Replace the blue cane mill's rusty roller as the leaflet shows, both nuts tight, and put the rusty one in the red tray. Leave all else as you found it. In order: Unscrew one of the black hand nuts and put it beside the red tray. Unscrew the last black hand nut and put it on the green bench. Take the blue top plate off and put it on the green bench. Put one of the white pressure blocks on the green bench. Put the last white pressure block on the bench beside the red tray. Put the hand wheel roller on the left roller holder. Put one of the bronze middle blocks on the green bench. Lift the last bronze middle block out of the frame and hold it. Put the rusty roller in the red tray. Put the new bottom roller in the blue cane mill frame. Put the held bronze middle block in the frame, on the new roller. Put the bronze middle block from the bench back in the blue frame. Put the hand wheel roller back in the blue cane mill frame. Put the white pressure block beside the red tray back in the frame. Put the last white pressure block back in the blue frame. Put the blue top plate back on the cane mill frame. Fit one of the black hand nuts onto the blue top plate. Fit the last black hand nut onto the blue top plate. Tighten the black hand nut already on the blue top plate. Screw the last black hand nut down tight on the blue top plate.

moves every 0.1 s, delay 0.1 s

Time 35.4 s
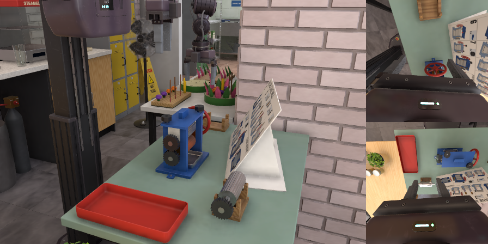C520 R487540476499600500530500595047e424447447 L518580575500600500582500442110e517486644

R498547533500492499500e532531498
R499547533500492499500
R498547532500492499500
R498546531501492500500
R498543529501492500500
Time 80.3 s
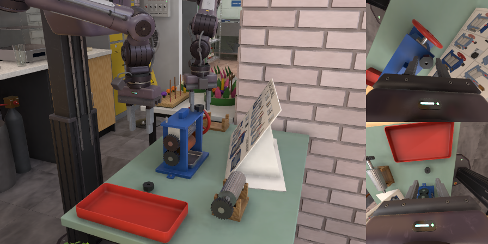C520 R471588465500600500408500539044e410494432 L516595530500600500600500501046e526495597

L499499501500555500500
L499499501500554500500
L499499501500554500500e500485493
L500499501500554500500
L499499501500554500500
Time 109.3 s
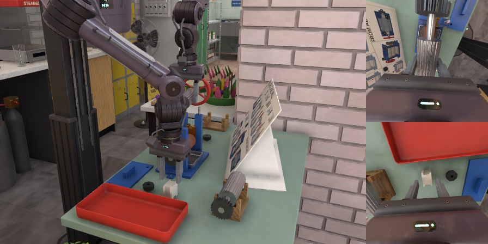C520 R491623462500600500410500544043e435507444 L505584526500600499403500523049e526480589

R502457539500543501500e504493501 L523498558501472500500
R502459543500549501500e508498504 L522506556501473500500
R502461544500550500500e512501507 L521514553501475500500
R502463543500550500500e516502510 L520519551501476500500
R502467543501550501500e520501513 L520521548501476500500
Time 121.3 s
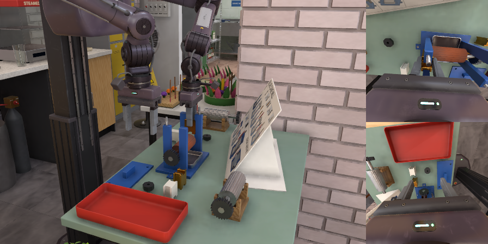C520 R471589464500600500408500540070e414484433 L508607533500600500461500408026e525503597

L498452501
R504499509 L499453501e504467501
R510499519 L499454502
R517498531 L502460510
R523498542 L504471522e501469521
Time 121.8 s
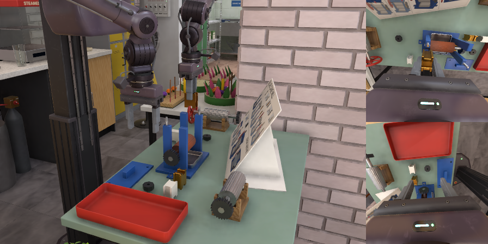C520 R473588468500600500408500540070e418484434 L508582534501600500460500408026e527488600

R527498548 L508489535e500481533
R528498550 L510507545e497502541
R528498549e546505529 L510518550e494509545
R526500548 L511518550e491507547
R525510544 L510517547e489506545
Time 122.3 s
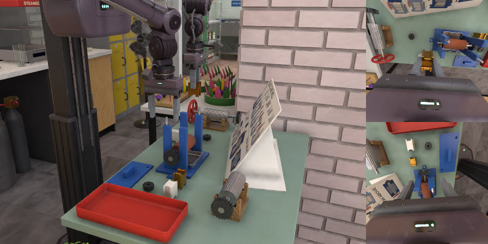C520 R487588493499600500408500540070e442487445 L513579553500600500461500408026e526483619

R521524540 L508517545e486506542
R517535532 L506513536e486504533
R513542524 L504508525e490502522
R508545515 L502504513
R504543508
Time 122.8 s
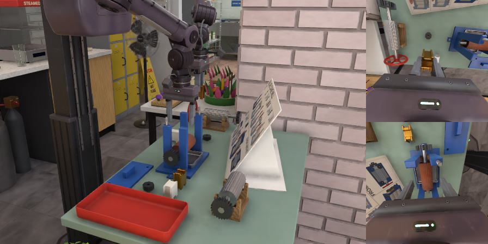C520 R499602513499600500408499540070e459497463 L518588575500600500460500408026e519485640

R501538502
R499533500
R498524500
R499516500
R499511499
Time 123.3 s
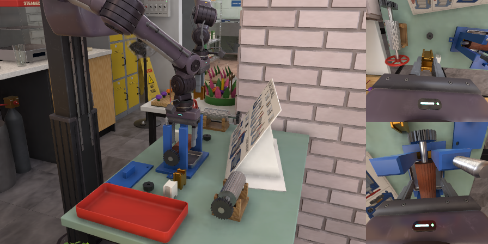C520 R500622516499600500408499540070e460509471 L518589575500600500460500408026e518485641

R498509499
R498505499
hold
hold
R499499500
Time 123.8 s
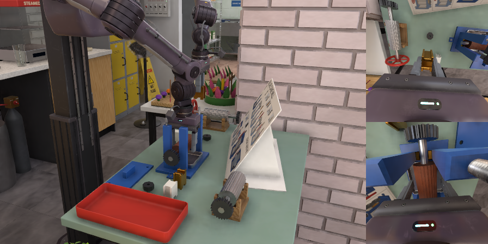C520 R501627516500600500408500540070e460512472 L518589575500600500461500408026e518485641

hold
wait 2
R498499498 L498498499
hold
hold
L498498499
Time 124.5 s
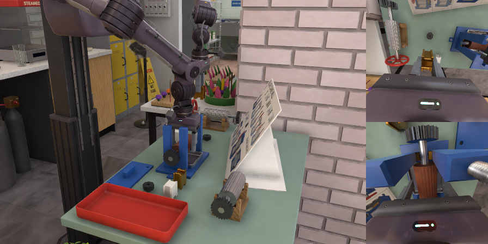C520 R501626515500600500408500540070e460512472 L518589575500600500461500408026e518485641

hold
R498500500500500500460
R498500500500500500460
R498499500500500500460
hold
R499499499500500499460
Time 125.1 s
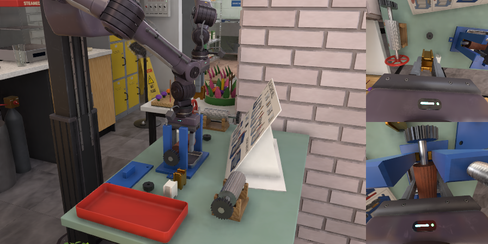C520 R500627515500600500408500540049e460512472 L518589575500600500461500408026e518485641

R499499499500500499490
R499496499500500500490
R499487499500500500490
R499475500e502484494
R499466501e502477491
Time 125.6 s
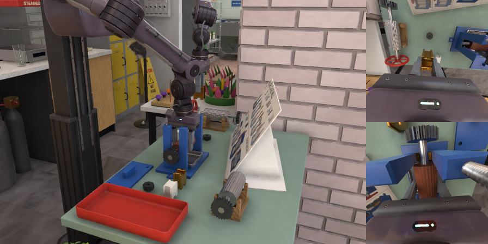C520 R501622515500600500408500540049e460509470 L518589575500600500461500408026e519485641

R498460501
R498460500
R499462500
R499464500
R499463500
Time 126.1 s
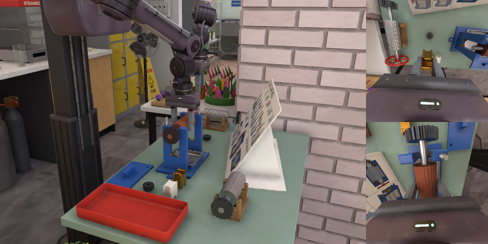C520 R500603515500600500408500540049e460498464 L518589575500600500461500408026e518485641

R498464500
R497464497500501500500
R494464489500506500500e493480487
R489469477500513500500e485483479
R482484464500521500500e476492472
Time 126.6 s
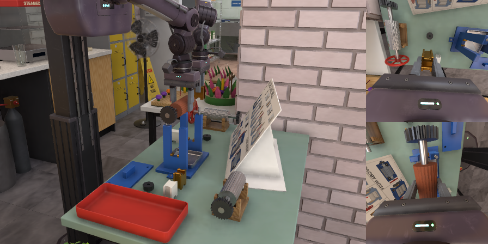C520 R499587512500600500411500546049e458491460 L518589575500600500461500408026e518485641

R477499453500527500500e468502469
R476509450500528500500e464508470
R477514452500527500500e465508475
R478520455500527501500e468510480
R480522457499526500500e470510484
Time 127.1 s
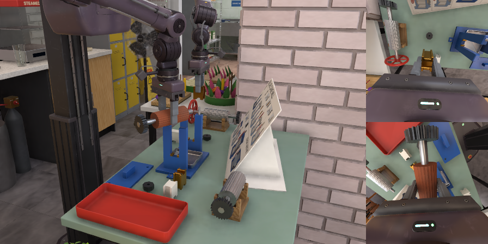C520 R488591487500600500444500583049e439491443 L518589575500600500461500408026e519485640

R479525458499525500500e471510487
R480525458500524500500e473510490
R479525457500524500500e475509492
R479525457500525500500e477510494
R479525458500525500500e480510496
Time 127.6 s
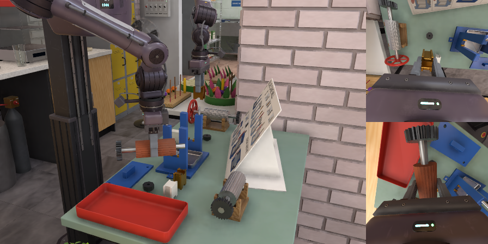C520 R477607464500600500489500599049e422497436 L518589575500600500461500408026e518485641

R480524459499525500500e483511498
R481523461499524500500e487510499
R483520465500521500500e491509500
R487514473500516500500e496508501
R492507483500510500500e499505501
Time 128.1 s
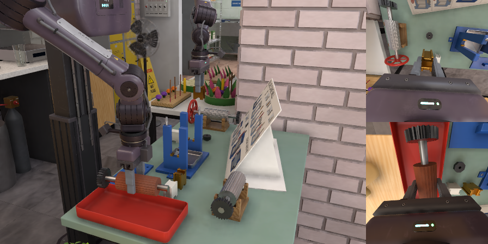C520 R467623441500600500535500594049e411503435 L518588575500600500461500408026e518485641

R495501493500505500500e502503501
Re503499500
hold
hold
R499505502500501501504
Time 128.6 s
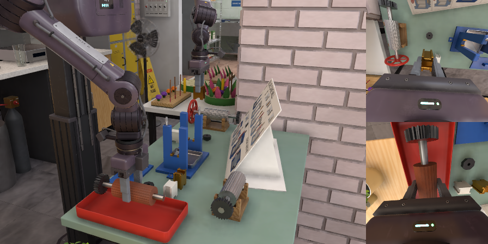C520 R466624439500600500539500592049e411504435 L518589575500600500461500408026e518485641

R499516502
R498522502
R499520501
R499514501
R499506501
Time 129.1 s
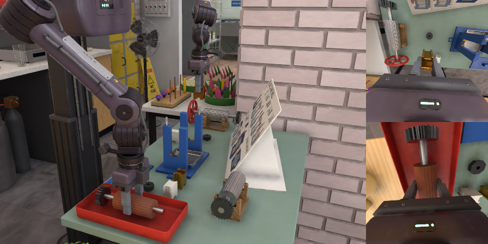C520 R466635439499600500540500592049e415510437 L518589575500600500461500408026e518485641

R499500501
hold
hold
hold
R499500501500500499524
L499498501
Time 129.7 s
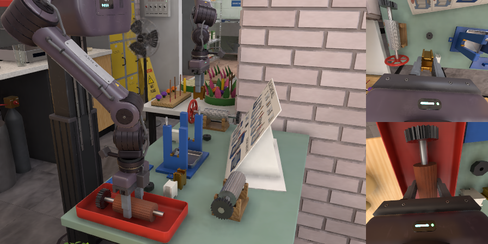C520 R466637439499600500540500592049e416511438 L518589575500600500461500408026e518485641

hold
hold
hold
hold
R499498500
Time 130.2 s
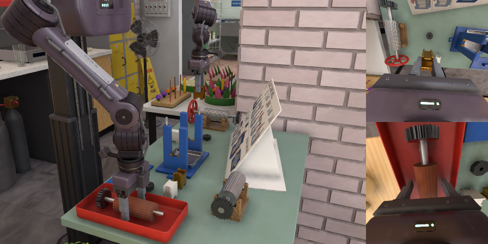C520 R466637439500600500540500592073e416511438 L518589575500600500461500408026e519485641

R499491500
R499483500
R499475500
R501469501499499501500e496483494
R511464503497491501500e506482496
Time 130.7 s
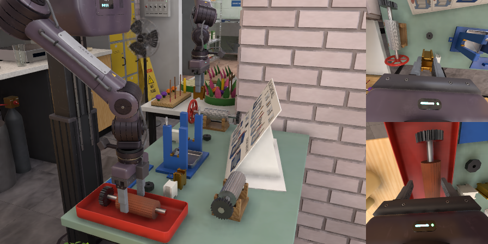C520 R466628439500600500540500592073e413508436 L518589575500600500461500408026e519485641

R524465504495481502500e519484500
R539477506492470502500e538491508
R551488507489461501500e549496515
R556493509488458499500e547497518
R557493509488458498500e541495519
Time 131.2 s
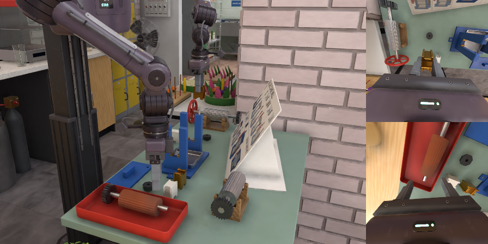C520 R489616442503599484482517597073e430500440 L518589575500600500461500408026e519485641

R557493509489458496500e535496519
R557493509490458494500e528494517
R555493510492458492500e522498514
R552493511493461491500e513503510
R541494509495470492500e509505508
